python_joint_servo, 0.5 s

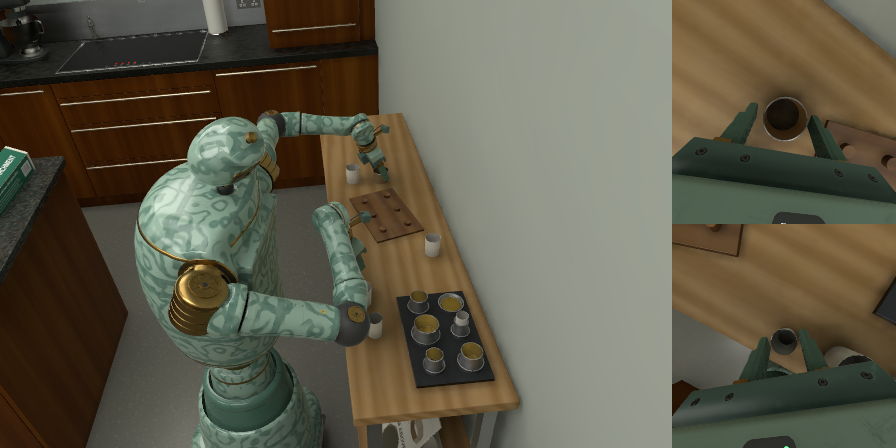R joints 74 -7 -83 107 89 -115 -86, 335 156 59, 22 28 -93, 77 -64 -1, 41. L joints 126 101 -126 91 -124 74 3, 388 658 35, 31 17 -94, 50 -87 0, 71. Torso joints 309. Base. Camera 453 -898 1028, -12 78 -62, 99 10 -6
right.servo_j([1.289, -0.118, -1.444, 1.860, 1.559, -2.010, -1.508])
right.gripper.move(0.041)
left.servo_j([2.204, 1.767, -2.199, 1.585, -2.164, 1.284, 0.060])
left.gripper.move(0.071)
torso.move(0.309)
base.move(0.000, 0.000, 0.000)

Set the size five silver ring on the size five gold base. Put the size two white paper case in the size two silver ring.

right.servo_j([1.289, -0.119, -1.444, 1.858, 1.559, -2.009, -1.508])
right.gripper.move(0.036)
left.servo_j([2.202, 1.767, -2.200, 1.586, -2.163, 1.282, 0.062])
left.gripper.move(0.037)
